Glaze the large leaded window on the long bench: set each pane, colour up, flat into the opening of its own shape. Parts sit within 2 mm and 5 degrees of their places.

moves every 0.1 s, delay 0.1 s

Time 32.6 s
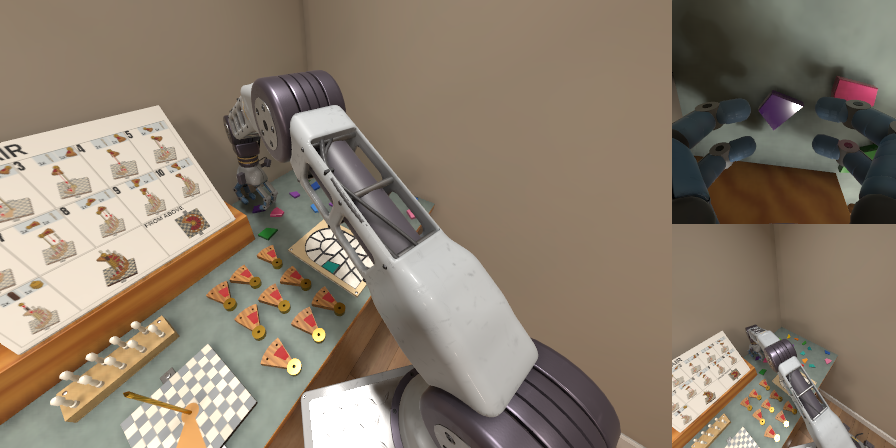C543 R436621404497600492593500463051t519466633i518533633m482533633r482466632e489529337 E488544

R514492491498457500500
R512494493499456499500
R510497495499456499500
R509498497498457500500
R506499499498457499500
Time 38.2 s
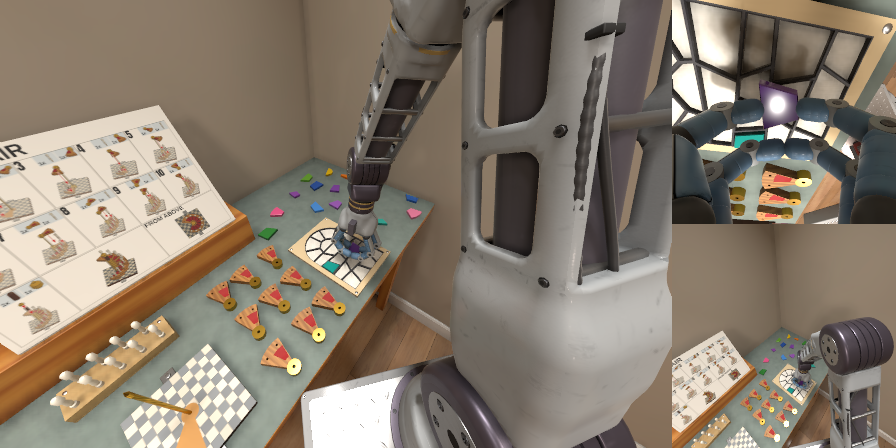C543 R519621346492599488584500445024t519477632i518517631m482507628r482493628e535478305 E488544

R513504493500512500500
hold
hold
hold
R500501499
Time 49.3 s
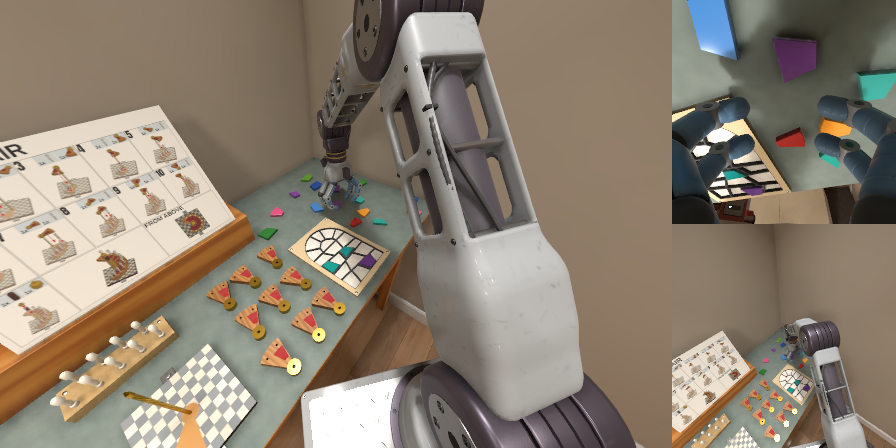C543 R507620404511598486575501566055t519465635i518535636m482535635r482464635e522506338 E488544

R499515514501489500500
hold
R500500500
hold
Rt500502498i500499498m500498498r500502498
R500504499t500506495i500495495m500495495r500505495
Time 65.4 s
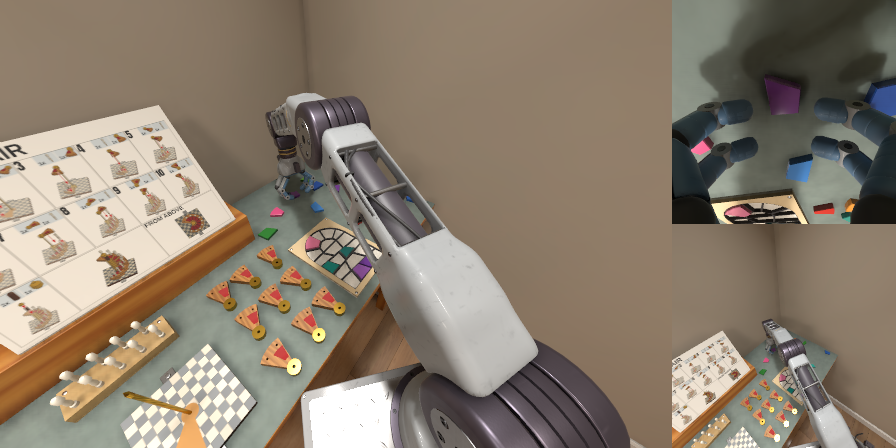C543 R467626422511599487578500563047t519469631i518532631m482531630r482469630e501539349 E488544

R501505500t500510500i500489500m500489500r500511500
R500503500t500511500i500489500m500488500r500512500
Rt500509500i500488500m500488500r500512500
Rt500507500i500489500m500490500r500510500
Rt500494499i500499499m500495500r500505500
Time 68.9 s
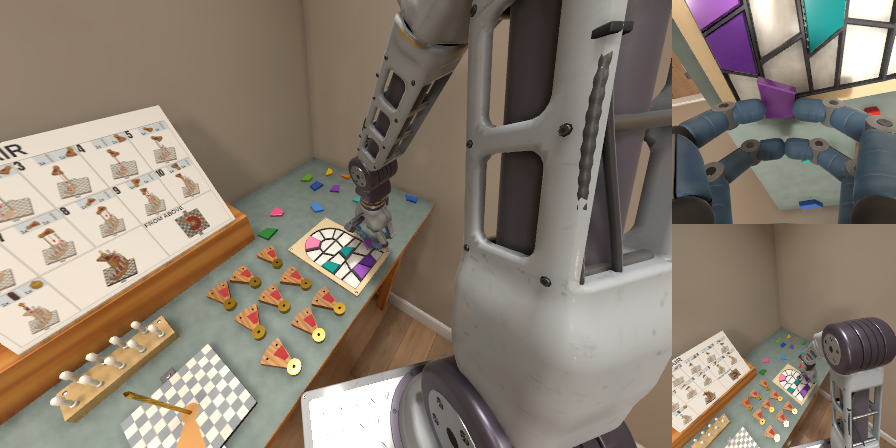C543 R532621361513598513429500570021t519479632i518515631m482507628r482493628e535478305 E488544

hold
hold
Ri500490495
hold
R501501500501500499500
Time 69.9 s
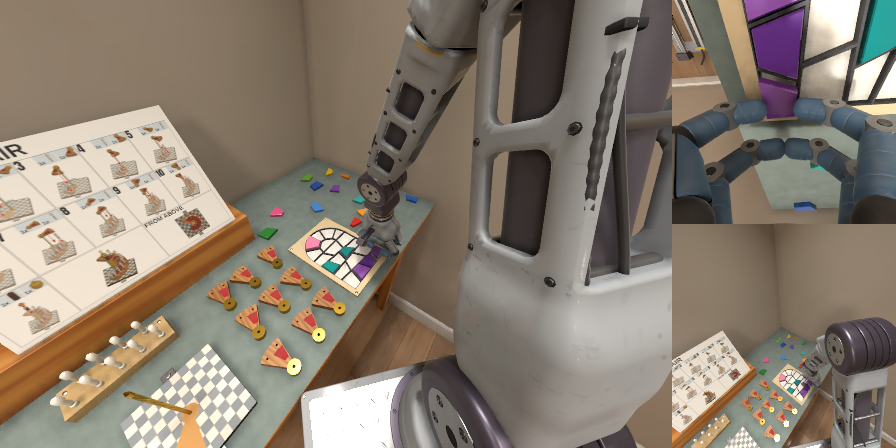C543 R535624359515598517424500565020t519479631i518516632m482507628r482493628e535479306 E488544

R500505500
R500504500
hold
R500501500
hold
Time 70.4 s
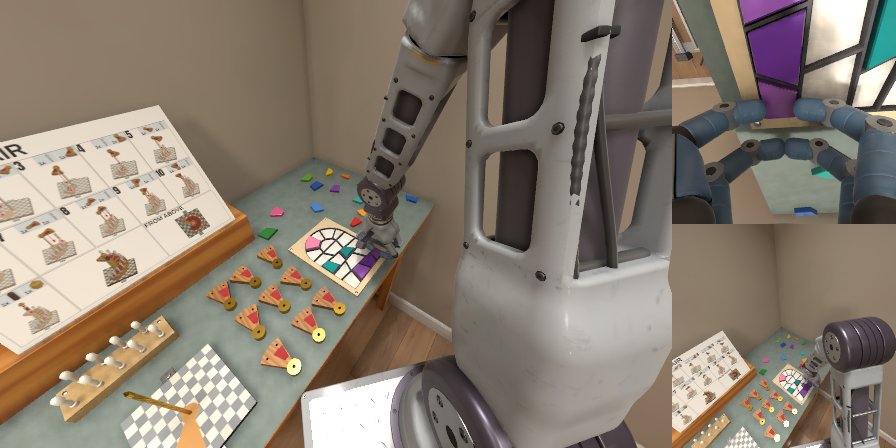C543 R535626359514598517424500565021t519479631i518515632m482507628r482493628e534480308 E488544

hold
R500500500t500504498i500494497
R500499500t500501500i500499500m500499500r500501500
R500498500t500499500i500501500m500501500r500499500
R500496500
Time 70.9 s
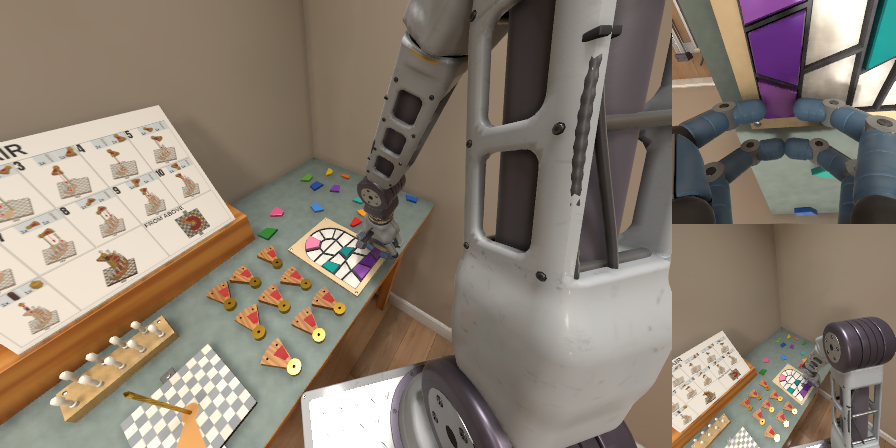C543 R535626359514598517424500565021t519479631i518515632m482507628r482493628e534480308 E488544

R500491500t500498500i500502500m500502500r500498500
R501486502500502500500i500504500m500508501r500492501
R503481511500509500500t500496500i500506500m500513502r500487502
R506479522500518501500t500494499i500509499m500515502r500484502
R509484534499529501500t500492499i500510499m500515501r500485501
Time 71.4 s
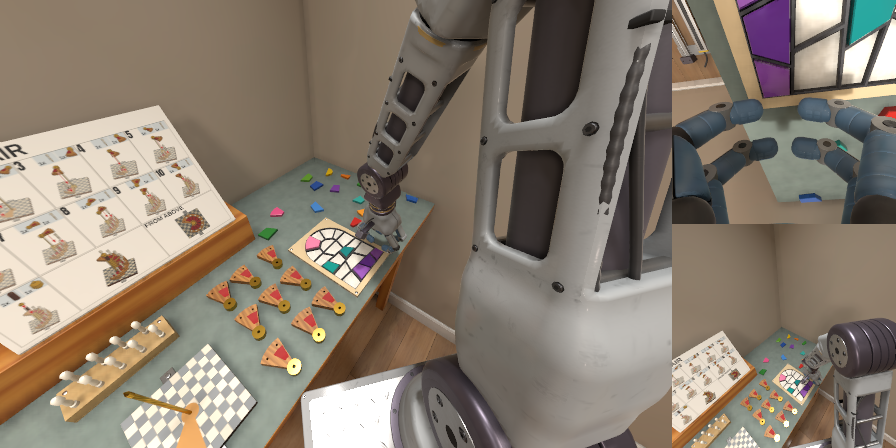C543 R536619362516598516430500571029t519476631i518520632m482516629r482484630e536478304 E488544

R512494544498538502500t500495499
R513505549499542502500t500498500m500506500r500494500
R512512547500541502500t500501501
R508521537500532501500t500502500
R506524525500522501500
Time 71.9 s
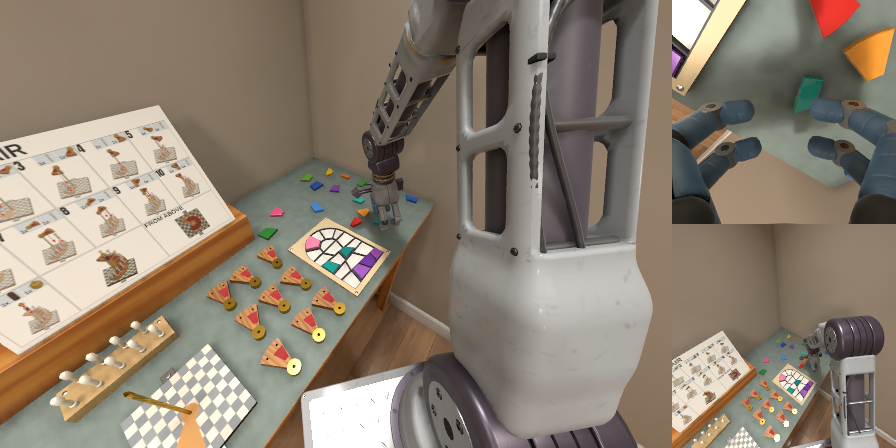C543 R542620384518598501491500600043t519470631i518529631m482529630r482472630e538486319 E488544

R503517512500511500500
hold
hold
hold
R499503499t500504500i500496500m500497500r500503500
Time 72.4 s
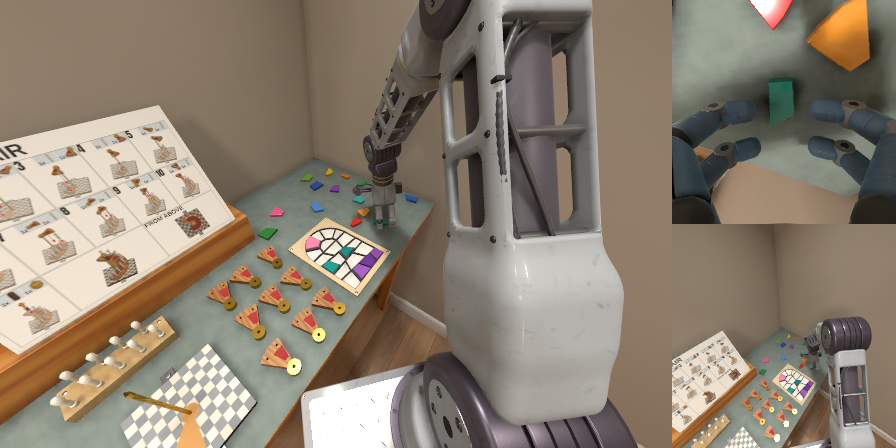C543 R543625389518598499506500600042t519471630i518529631m482529630r482471630e538493328 E488544

R499506499501499500500t500507500i500493500m500493500r500507500
R499506499t500510500i500490500m500490500r500510500
R500504499t500510500i500489500m500489500r500511500
R500503500i500488500m500488500r500512500
Rt500506500i500495500m500495500r500505500
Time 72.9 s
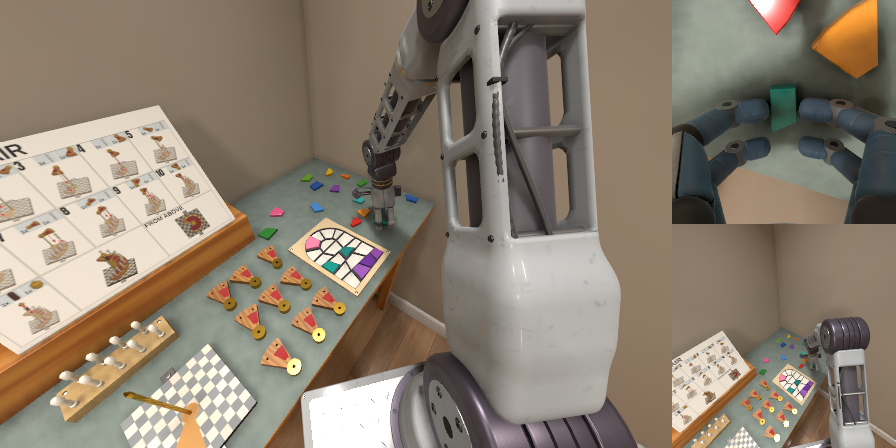C543 R543628388518598500505500600020t519482630i518518631m482518630r482482630e538494328 E488544

Rt500502500m500495500r500505500
Rt500496499i500497498m500499499r500501499
Rt500497498i500493496m500496498r500504498
Rm500496498r500504498
Rt500504499i500492498m500494498r500506498
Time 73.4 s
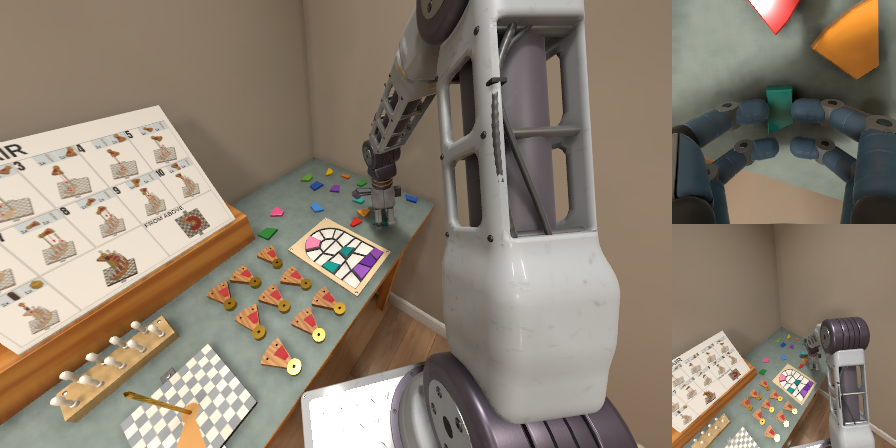C543 R543628388518598500505500600016t519481630i518513629m482512629r482488629e538494329 E488544

R500499500t500506498m500494498r500506498
R500497500i500493498
R500494500i500492496m500497499r500503499
R500488500t500506498
R500485500
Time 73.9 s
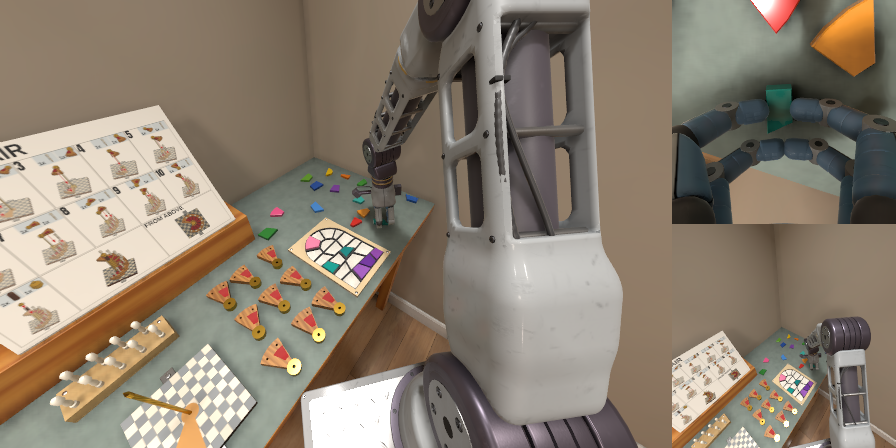C543 R543626388518598500505500600016t519481631i518513631m482507628r482493628e538493328 E488544

R500489500
hold
hold
hold
R497498496499509500500
R493495490499519500500
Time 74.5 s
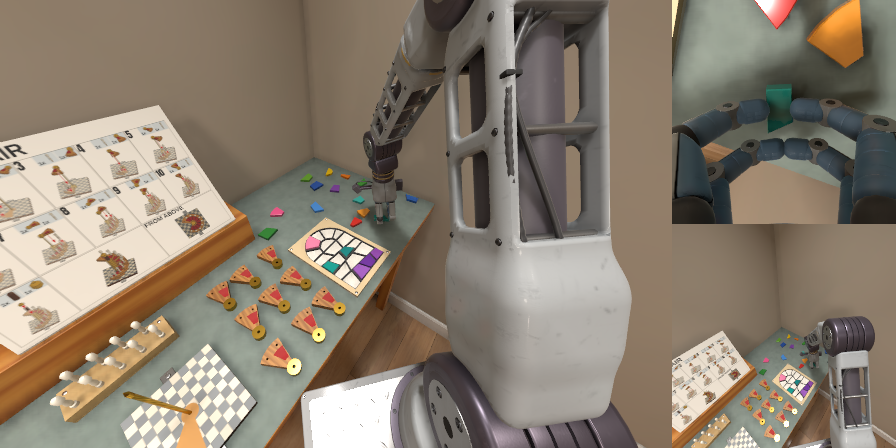C543 R543622388518598499506500600016t519481631i518513631m482507628r482493628e538491325 E488544

R489494484500531500500
R485496480500539500500
R483497478500543500500
R482498478500544500500
R482499479500544500500
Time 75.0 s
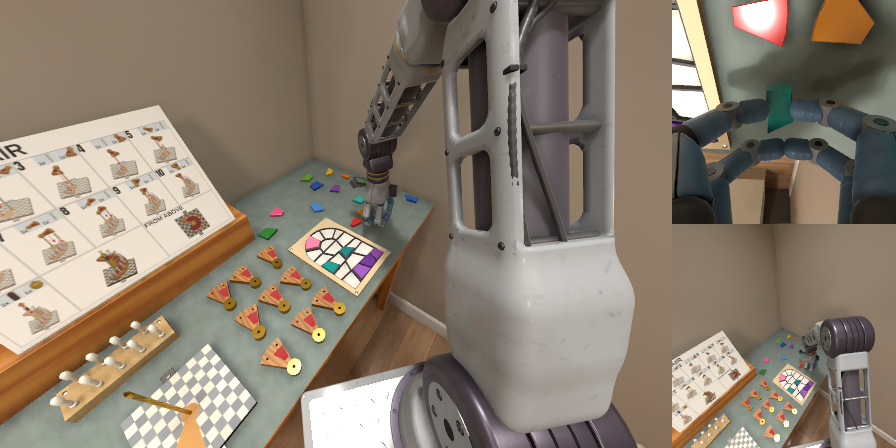C543 R536620380514598490558500581016t519481631i518513631m482507628r482493628e536489323 E488544

R481500480500544500500
R481500481500544500500
R481500482499544500500
R480501483499544500500
R480502484500544500500
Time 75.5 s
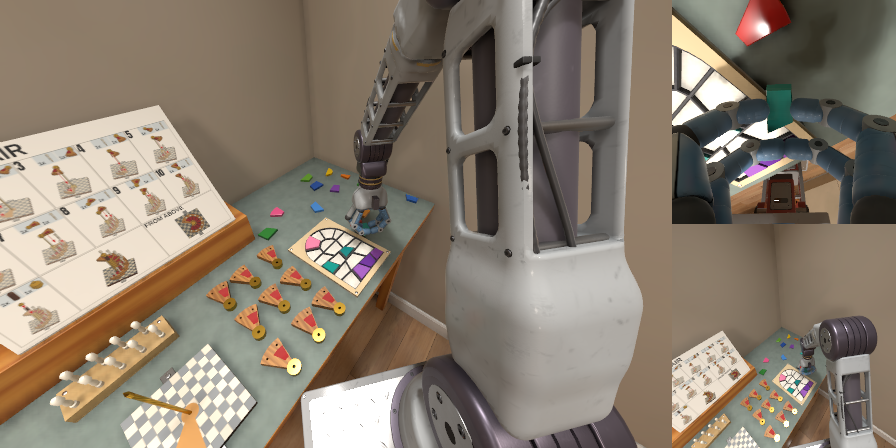C543 R526620369503598483599499513016t519481631i518513631m482507628r482493628e535487319 E488544

R482502486500541500500
R484502488500537500500
R487504491500530500500
R490505493500522500500
R495504496500511501500
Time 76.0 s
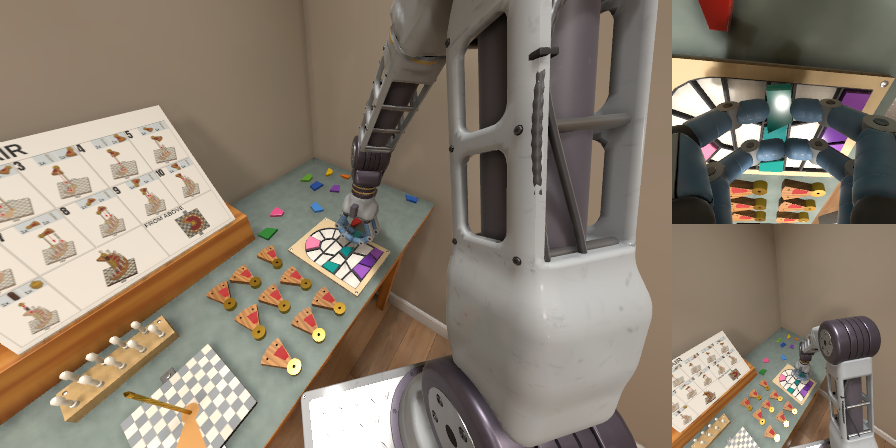C543 R516621362492599485584499446015t519481631i518513631m482507628r482493628e533484316 E488544

hold
hold
R500500500500500500500
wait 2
R501502500
R501503500
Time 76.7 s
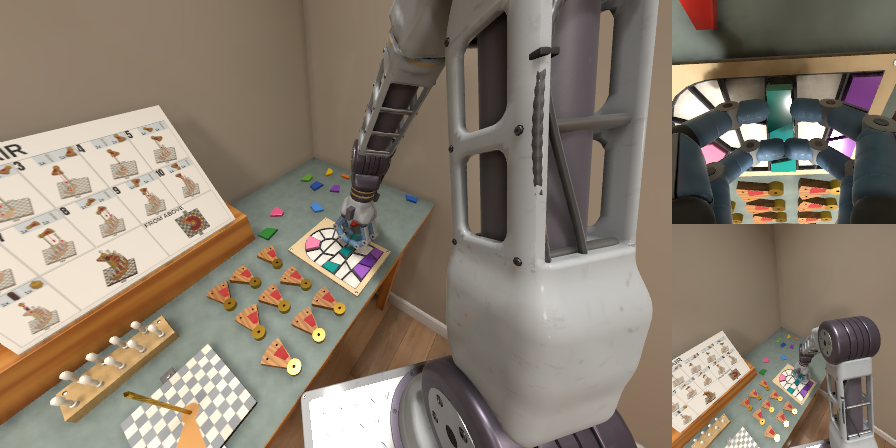C543 R515622361489598486578500438015t519481631i518513631m482507628r482493628e533484315 E488544

R501505500
R500506500
R500507500
R500506500
R500505500
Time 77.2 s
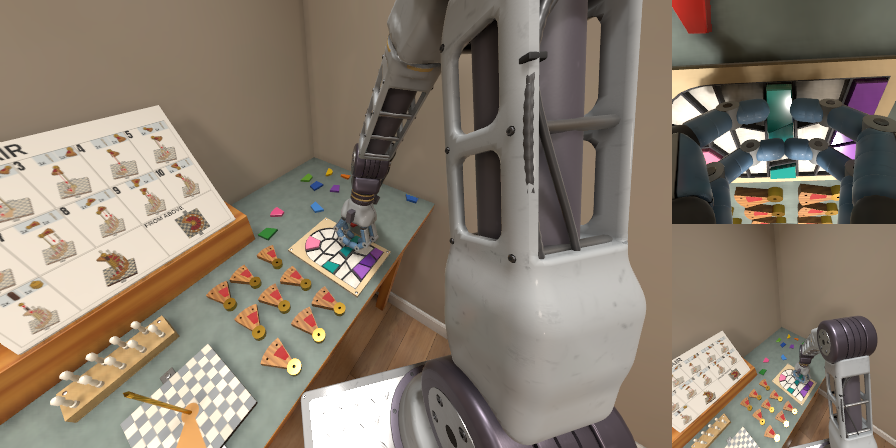C543 R515625361489598486578500438015t519481631i518513631m482507628r482493628e533486318 E488544

R500503500
hold
hold
Rt500504498i500493497
R500499500t500501499i500498499m500499500r500501500
R500498500t500499500i500501500m500501500r500499500
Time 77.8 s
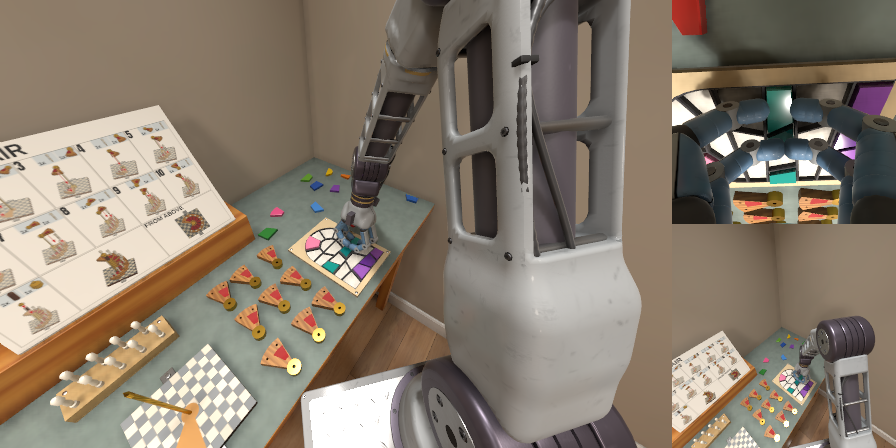C543 R515627361489598486578500438016t519481631i518513631m482507628r482493628e533486318 E488544

R500496500
R500491500t500499500i500502500m500501500r500499500
R500486502t500498500i500504500m500506501r500494501
R501481511500501500500t500496500i500507500m500511502r500489502
R503479523500502500500t500494500i500509500m500514502r500486502
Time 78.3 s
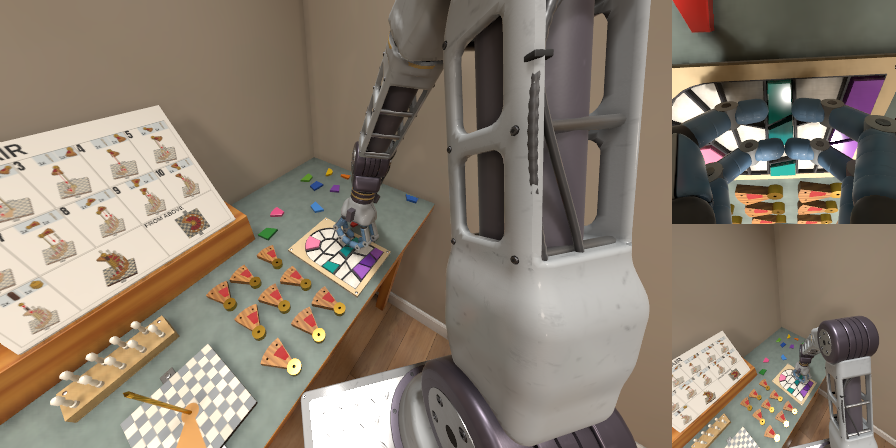C543 R515622362489599486578500438020t519480631i518515631m482510629r482490629e534484315 E488544

R505481537500503500500t500492500i500511500m500515502r500485502
R507487547500504500500t500490502i500511500m500514501r500486501
R508495552500504500500t500490505i500511502m500513503r500487503
R507499553500504500500t500494503m500509502r500491502
R507503553500504500500t500498500
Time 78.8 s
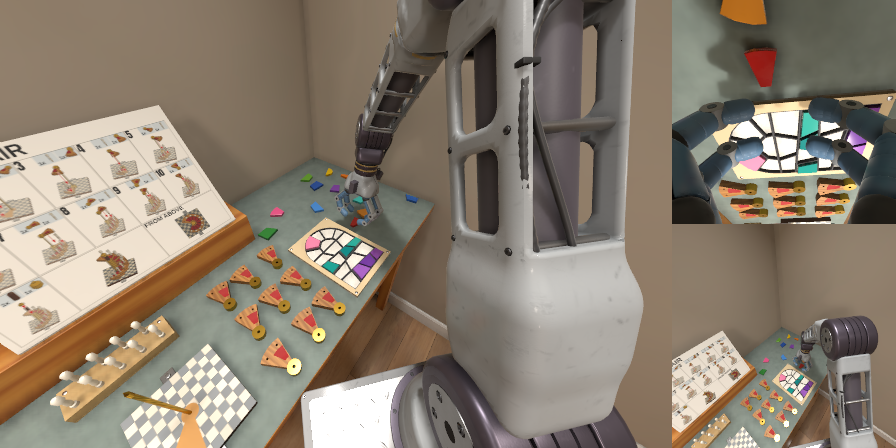C543 R518615381489598487575500433045t519468633i518529632m482529631r482471631e536488321 E488544

R507506552500504500500t500501498
R507510550501504500500i500501500
R506514545501504500500
R504520535501503500500
R503522525
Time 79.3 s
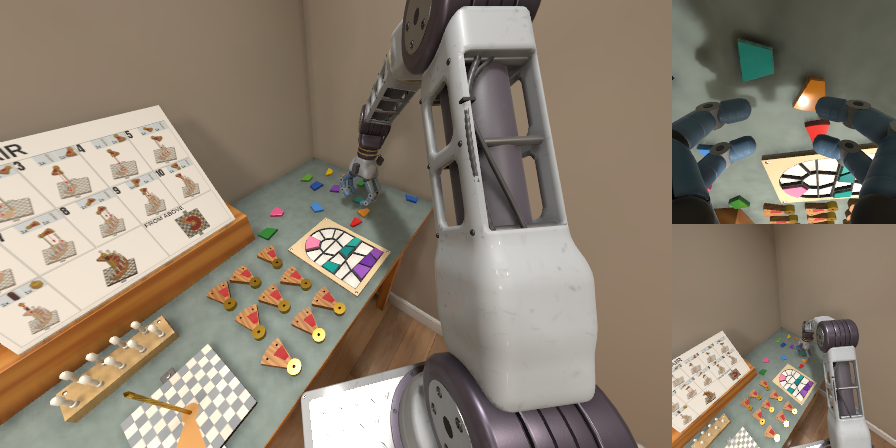C543 R522618408488598487570500428051t519467633i518533633m482534633r482466633e537503338 E488544

R502514514501501500500
R501505505
hold
hold
R499504500t500503498i500497498m500496498r500504498
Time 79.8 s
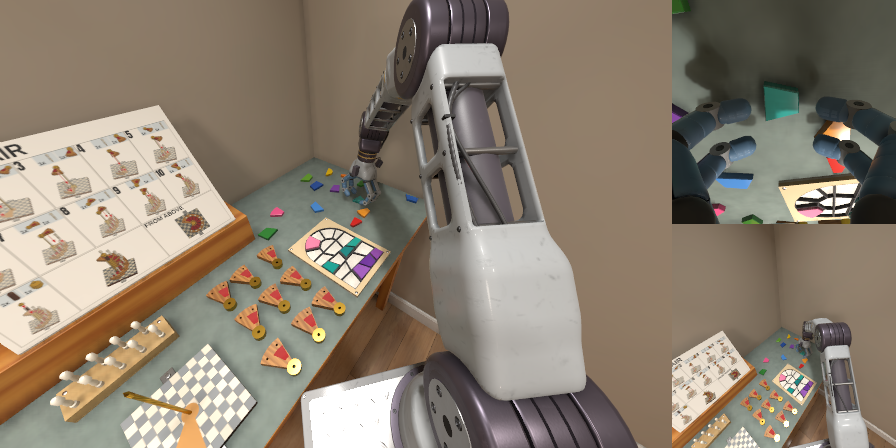C543 R523625415488599488568500427051t519467633i518533633m482534633r482466633e537510344 E488544

R498507500t500507498i500493498m500493498r500507498
R498508500t500510498i500490498m500490498r500510498
R499506500t500509499i500490499m500490499r500510499
Rt500508500i500490500m500489500r500511500
Rt500508500i500489500m500488500r500512500
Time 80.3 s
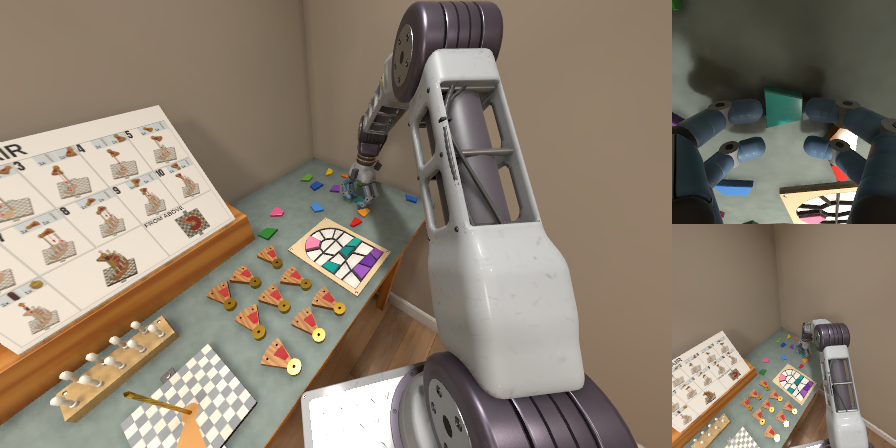C543 R522628415488599488568500427031t519477631i518523631m482523631r482477631e537512345 E488544

Rt500508500i500489500m500489500r500511500
Rt500495499i500499499m500495500r500505500
Rt500498498i500496497m500499499r500501499
Rt500500497i500493496m500498498r500502498
Rt500506498i500491497m500494497r500506497
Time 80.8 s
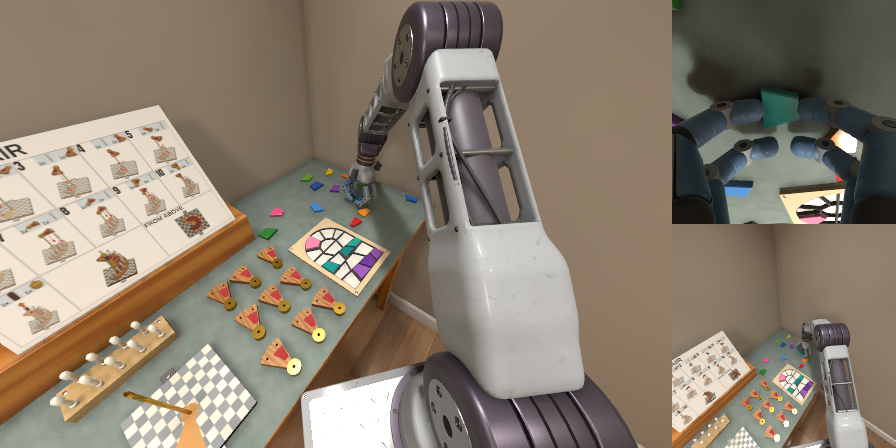C543 R522628415488599488568500427025t519477631i518518631m482513630r482487630e537512345 E488544

Ri500491497
R500497500t500507498i500490496m500494498r500506498
R500494500m500497499r500503499
R500488500
R500485500
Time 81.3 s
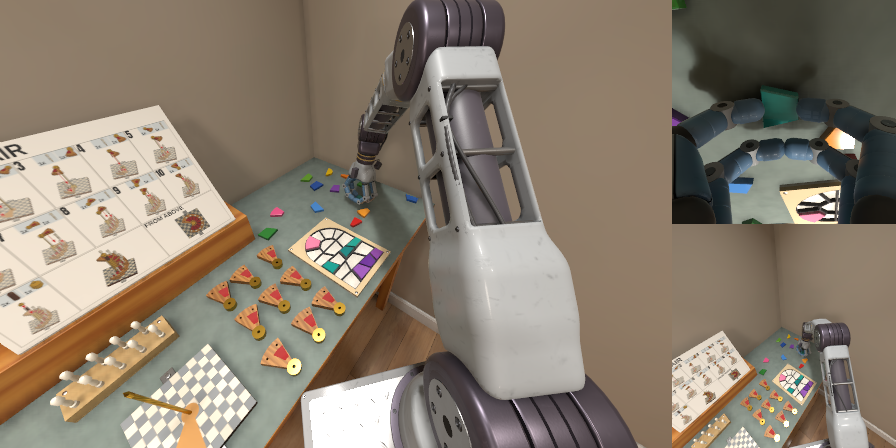C543 R522626415488599488568500427024t519477632i518518631m482507628r482493628e537511345 E488544

R500489500
hold
R500500500
hold
R499499498
R496496486
R492493471500499500500
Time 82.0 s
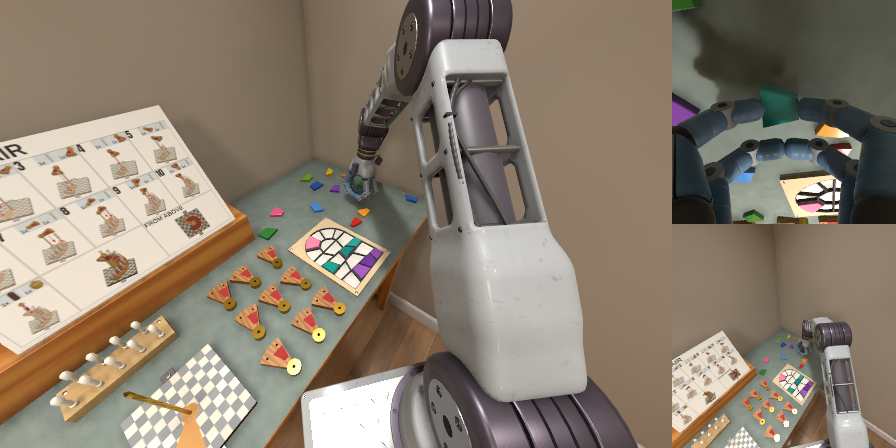C543 R522622414488599488568500427024t519477632i518518631m482507628r482493628e537509343 E488544

R487492453500497500500
R483495439500496499500
R481496433501496499500
R481498432500496499500
R481500432500496500500
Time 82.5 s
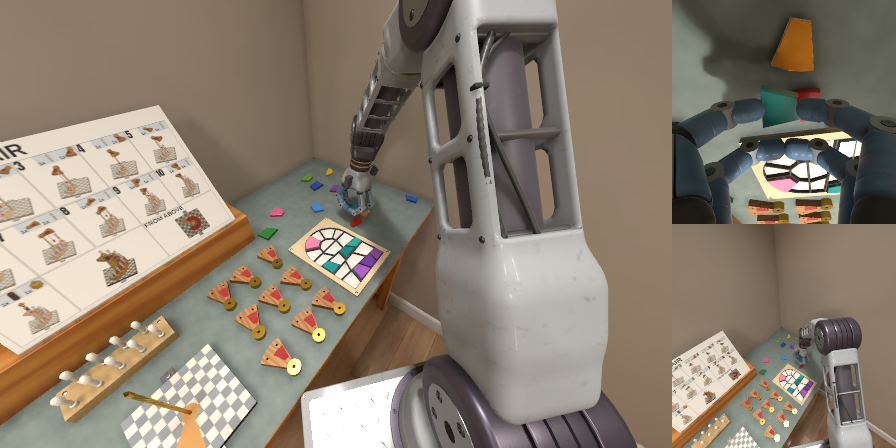C543 R515619389489599489572500430024t519477632i518517631m482507628r482493628e533493328 E488544

R481501433500497500500
R482502436500497499500
R484504442500497499500
R488506455500497500500
R491506468
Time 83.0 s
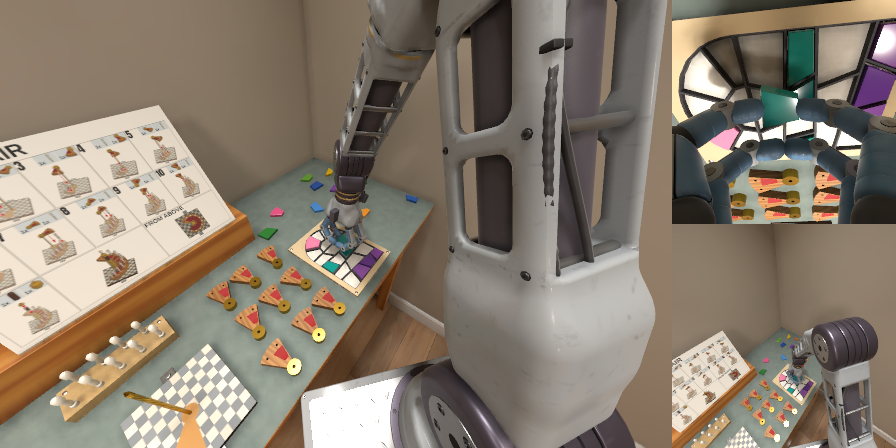C543 R505621355491599490576500435024t519477632i518517631m482507628r482493628e528482309 E488544

R495505483499499500500
hold
R500500500
hold
hold
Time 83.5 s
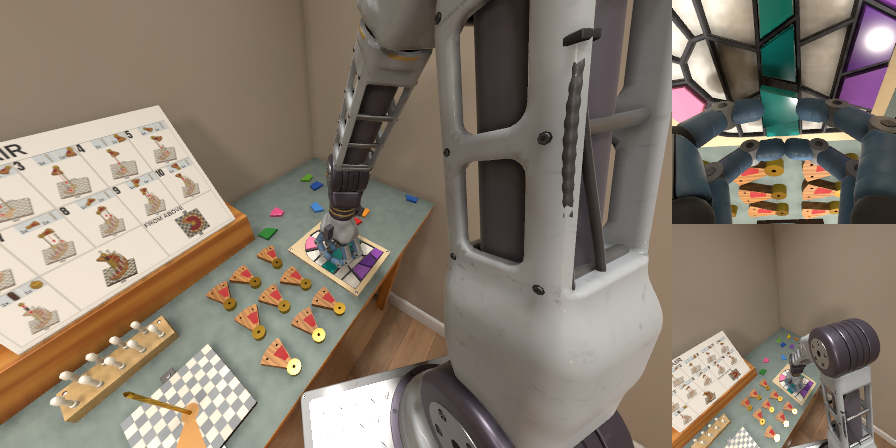C543 R502622346491599489577500436024t519477632i518517631m482507628r482493628e526480306 E488544

R500502500
R500504500500499500500
R500505500
R500506500
R500507500
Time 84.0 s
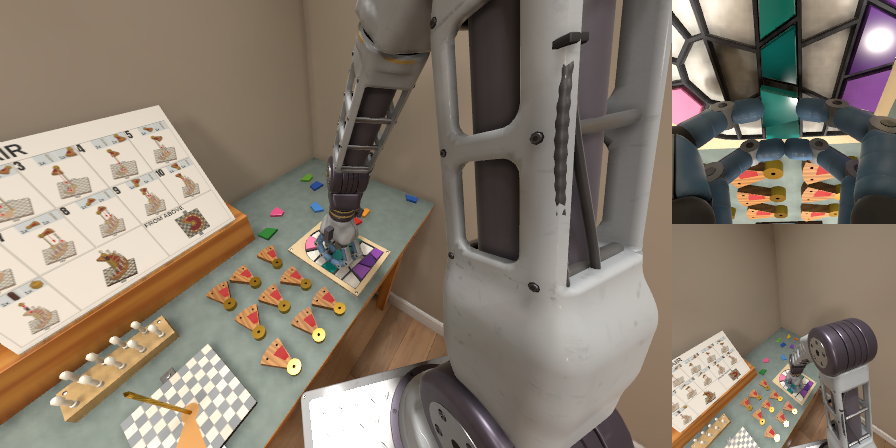C543 R502624346491599489578500437024t519477632i518517631m482507628r482493628e526481307 E488544

R500507500
R500505500
R500503500
hold
hold
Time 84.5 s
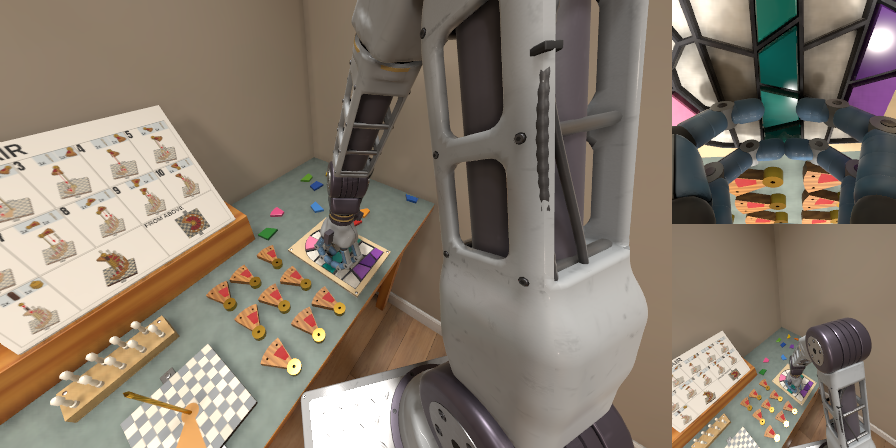C543 R502627346491599489578500437024t519477632i518518631m482507628r482493628e525482310 E488544

hold
Rt500504498i500495498
R500499500t500500499i500499500m500499500r500501500
R500497500t500499500i500501500m500501500r500499500
R500495500
R500492500t500498500i500502500m500502500r500498500
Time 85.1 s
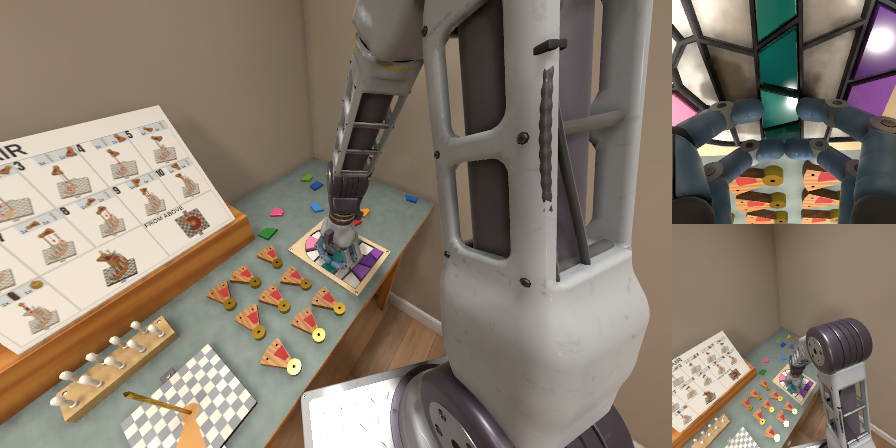C543 R502626346491599489578500437025t519477631i518518632m482507628r482493628e525482309 E488544

R500487502500499500500i500504499m500509501r500491501
R501482512500492500500t500496499i500507499m500514502r500486502
R501480525500482500500t500494500i500509499m500517502r500483502
R502482540499471500500t500492501i500511500m500516502r500484502
R502486552499463500500t500490506i500511505m500514504r500486504
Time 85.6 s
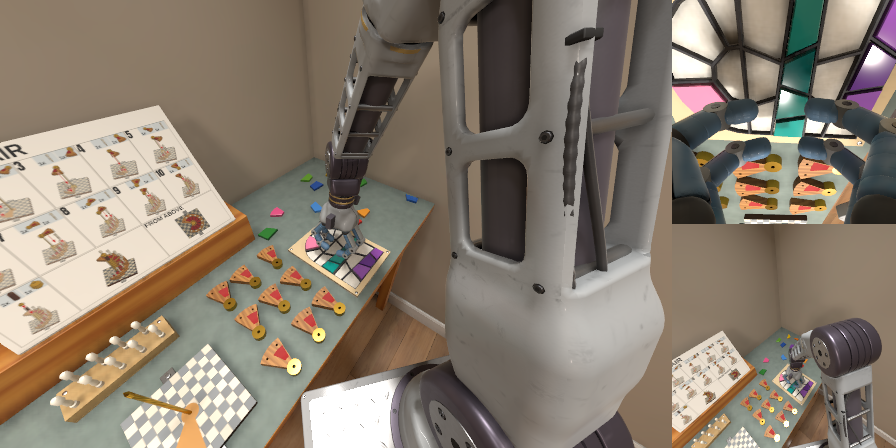C543 R503617353493599488588500452038t519471631i518525631m482522630r482478630e527480307 E488544

R503491559499459501500t500490510i500512509m500513508r500487508
R503495560500458501500t500494507i500508507
R503499561500458500500t500499502i500503503
R503500561500458500500t500500499
R503501562500458500500t500501498
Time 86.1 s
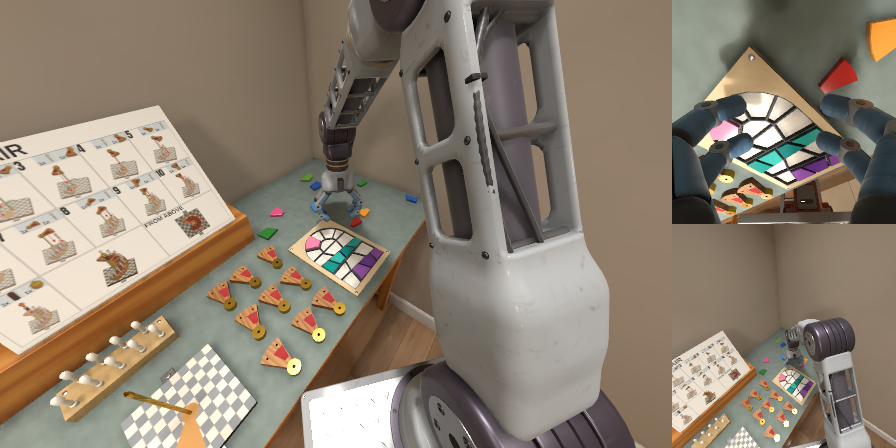C543 R505614384504599484597500525061t519462640i518538638m482537638r482463638e525491322 E488544

R503502563500458500500t500501498
R502505564500458500500t500501499
R501508564501459500500
R500511561501461500500
R500514556501464500500
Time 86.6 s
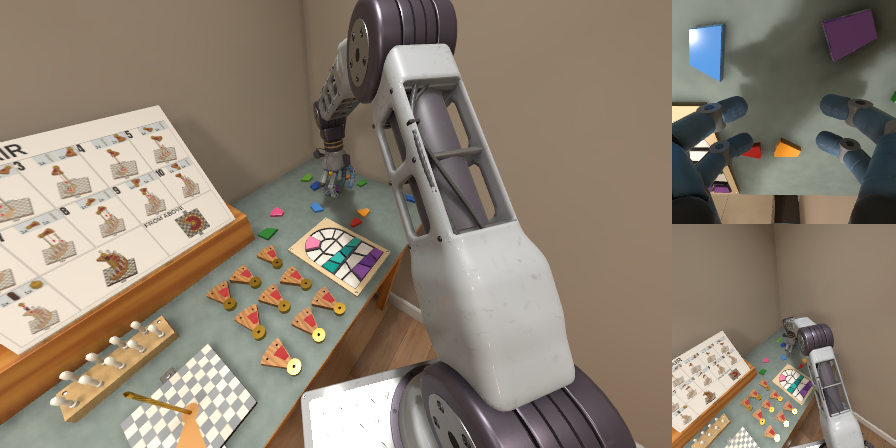C543 R506616418514599490552501585059t519463638i518538638m482537638r482463638e521510341 E488544

R500517545501471500500
R500519532501480499500
R499513517501489500500
R499505506501496500500
hold
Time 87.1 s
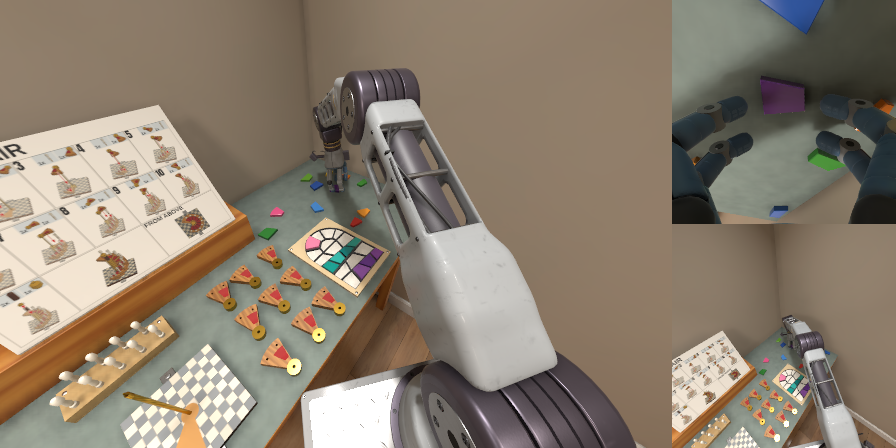C543 R506623436517598497516501599059t519463638i518538638m482537638r482463638e519530352 E488544

hold
R500505499t500501498i500498498m500498498r500502498
R500510499500499500500t500505493i500495493m500495493r500505493
R500512499t500508493i500492493m500492493r500508493
R500509499t500510495i500490495m500490495r500510495
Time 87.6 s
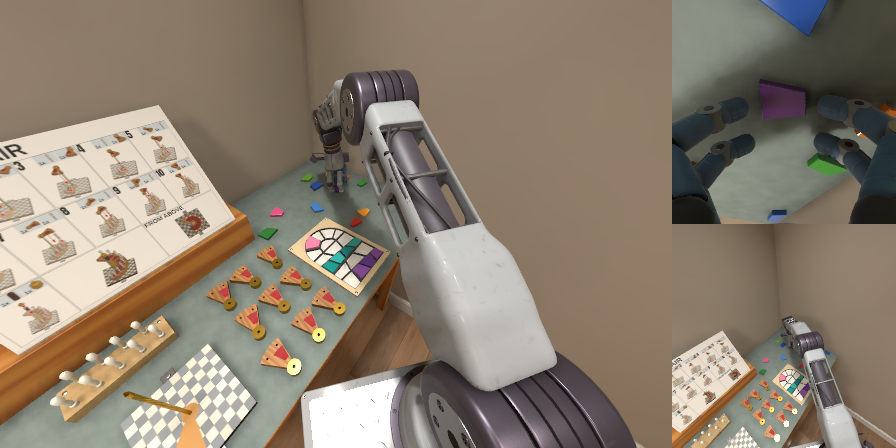C543 R506626436517598497515500599049t519467632i518533633m482532633r482468633e519531353 E488544

R500505500i500489498m500490498r500510498
Rt500505499i500490499m500490499r500510499
Rt500503500i500490500m500490500r500510500
Rt500493503i500500499m500489500r500511500
Rt500503500i500499499m500497500r500503500
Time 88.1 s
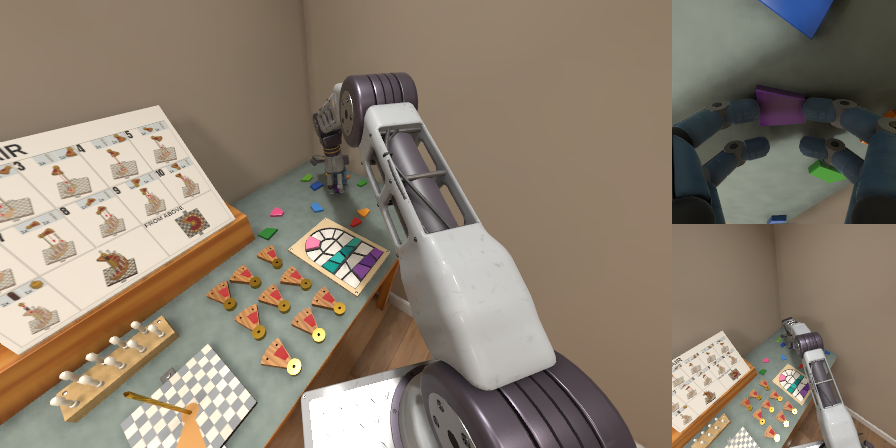C543 R506628436517598497515500599033t519473631i518522632m482518631r482482631e519531353 E488544

Rt500507498i500496498m500499498r500501498
Rt500511496i500493497m500499497r500501497
Rt500508498i500492498
Ri500490497m500497499r500503499
R500500500i500490496
R500498500
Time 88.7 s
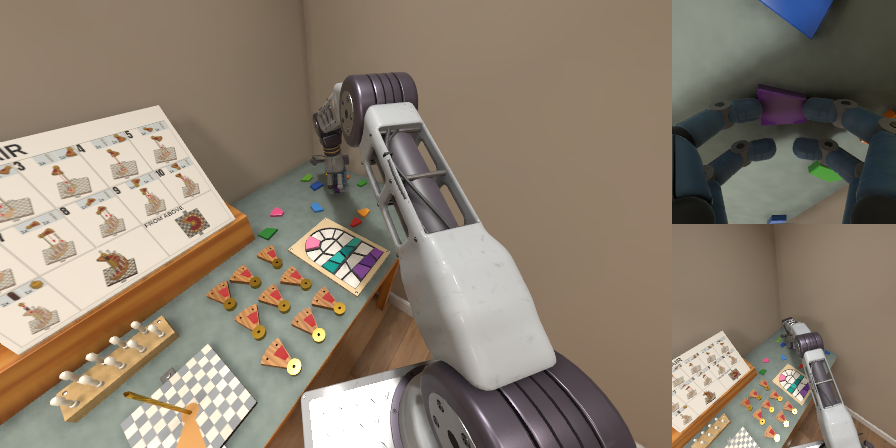C543 R506627436517598497515500599032t519475632i518523631m482514628r482486628e519531353 E488544

R500494500
R500488500
R500485500
R500489500
hold
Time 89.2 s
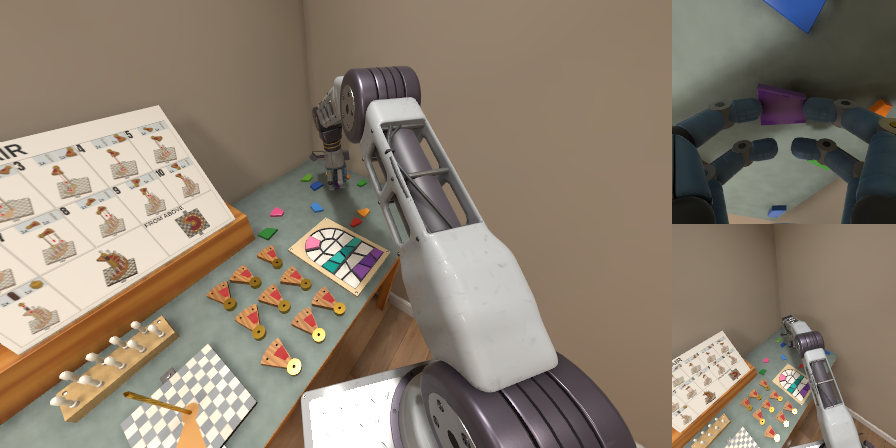C543 R506623436517598497515500599032t519475632i518523631m482513628r482487628e519529352 E488544

hold
hold
R501497486500507500500
R503494470500516500500
R504492452500526500500
R505496440500534501500
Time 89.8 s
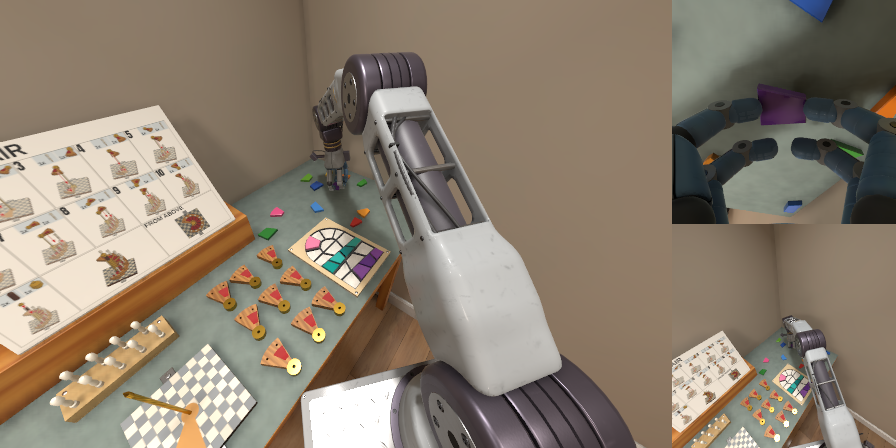C543 R507621430517598496525500597032t519475632i518523631m482513628r482487628e520523349 E488544

R505495434500537501500
R504497433500537500500
R503498433499538500500
R503499434499538500500
R504500436499537500500
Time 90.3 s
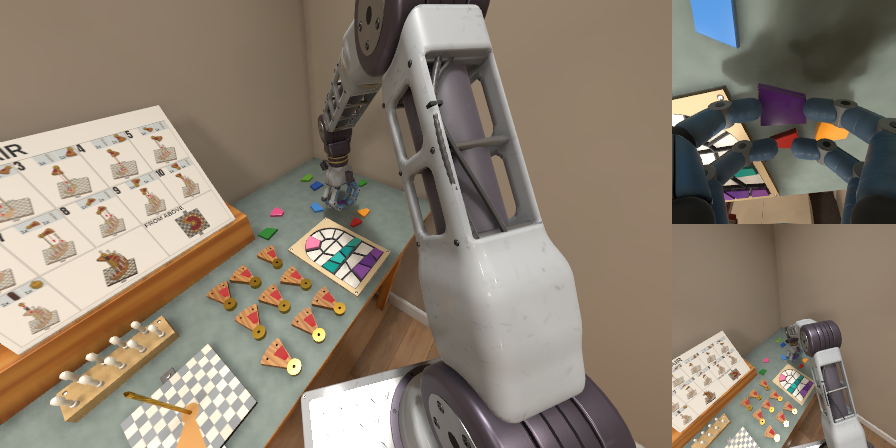C543 R509619395510599488579500561032t519475632i518523631m482513628r482487628e524499332 E488544

R503500436500537500500
R502500437500538500500
R502500437500537500500
R502501438499537500500
R502502439500537500500
